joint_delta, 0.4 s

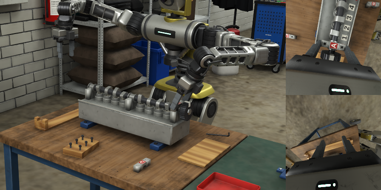R joints 132 70 -123 109 -75 93 -55, 390 -349 226, 0 0 -100, -100 0 0, 54. L joints 91 78 -89 103 111 -79 -59, 410 324 168, 5 -41 -91, -99 -13 0, 76. Torso joints 394. Base. Camera 1742 1293 738, -72 -62 -31, -66 75 4

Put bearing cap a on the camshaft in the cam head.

L498504499505497507499515 B500500500
